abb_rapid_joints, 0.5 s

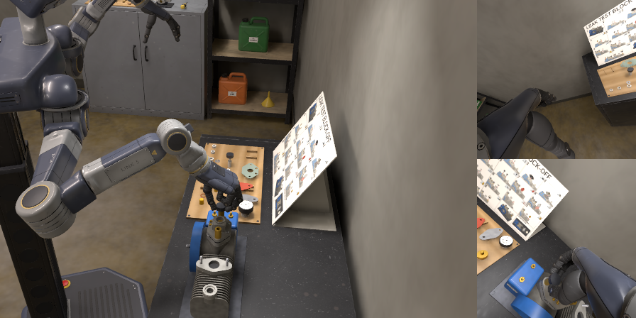R joints 96 82 -71 103 75 -76 19, 421 -466 182, -2 2 -100, 97 -24 -2, 18, tips 14 29 124, 24 62 125, 6 63 125, -10 43 56, -22 42 51. L joints 71 101 -43 103 91 -103 35, 422 298 359, 0 0 -100, -100 0 0, 96, tips 15 12 123, 21 -106 124, 4 -106 125, -13 -107 122, -28 -104 102. Torso joints 621. Base. Camera 155 -1294 887, 29 79 -55, 95 -32 4
T_ROB_R: MoveAbsJ [95.7,82.0,-70.6,103.1,75.2,-76.2,18.9], vmax, fine, tool0;
T_ROB_R: g_MoveTo 18.3;
T_ROB_R: Set_thumb [13.6,29.4,124.3];
T_ROB_R: Set_index [23.9,62.2,125.2];
T_ROB_R: Set_middle [5.5,63.2,124.7];
T_ROB_R: Set_ring [-10.0,43.1,56.0];
T_ROB_R: Set_little [-21.9,41.9,51.0];
T_ROB_L: MoveAbsJ [70.9,100.9,-42.6,103.0,90.5,-103.0,34.6], vmax, fine, tool0;
T_ROB_L: g_MoveTo 96.0;
T_ROB_L: Set_thumb [15.1,12.0,123.1];
T_ROB_L: Set_index [21.1,-105.7,124.2];
T_ROB_L: Set_middle [4.0,-106.2,125.3];
T_ROB_L: Set_ring [-12.5,-106.9,121.5];
T_ROB_L: Set_little [-28.1,-104.4,102.2];
Set_torso [620.9];
Set_base [0.0,0.0,0.0];

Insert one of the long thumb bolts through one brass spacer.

T_ROB_R: MoveAbsJ [95.2,82.5,-71.2,104.3,72.5,-77.1,24.8], vmax, fine, tool0;
T_ROB_R: g_MoveTo 3.8;
T_ROB_R: Set_thumb [14.5,31.3,124.1];
T_ROB_R: Set_index [24.1,61.2,125.0];
T_ROB_R: Set_middle [5.5,61.9,124.7];
T_ROB_R: Set_ring [-10.1,43.3,55.8];
T_ROB_R: Set_little [-21.4,41.5,51.3];
Set_base [0.0,0.2,0.0];
